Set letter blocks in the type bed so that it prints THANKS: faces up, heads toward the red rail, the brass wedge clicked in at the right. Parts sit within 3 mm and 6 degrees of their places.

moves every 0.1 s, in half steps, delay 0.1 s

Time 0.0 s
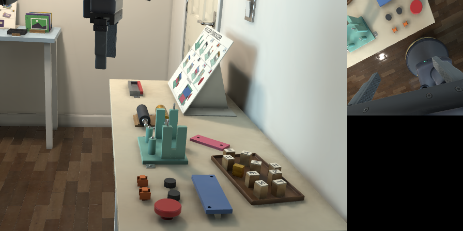C519 R470553477500600500497500400110e401520438

R499500497
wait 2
Re496490498
Re494482498
Re494478498
Re494478498
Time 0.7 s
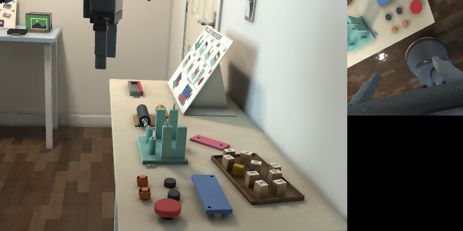C519 R470552477500600500497500400110e400519437

Re494474498
Re493470497
R500500500e493466495
Re493464497
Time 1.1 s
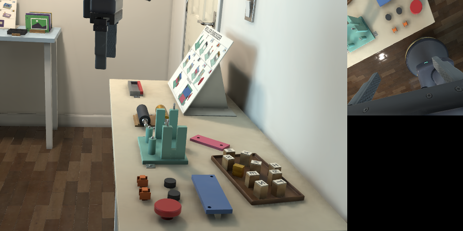C519 R470553477500600500497500400110e399513437

R499500497e493462495
Re493460495
Re494458498
Re496458498
